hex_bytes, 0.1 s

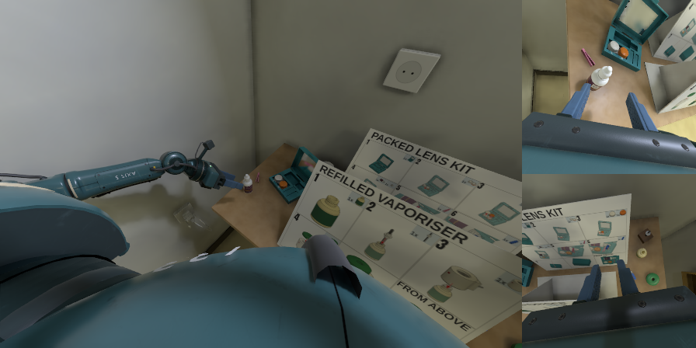R 513 253 104, 26 88 40, 85 -1 -53, 28. L -90 485 388, 73 65 20, 51 -32 -80, 60. Base. Head 17 49. Camera 579, 0 75 66, 100 0 0

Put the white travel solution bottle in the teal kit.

7F292182D7C17AC8A7BED7D67DA8157C689589D739800800800800800
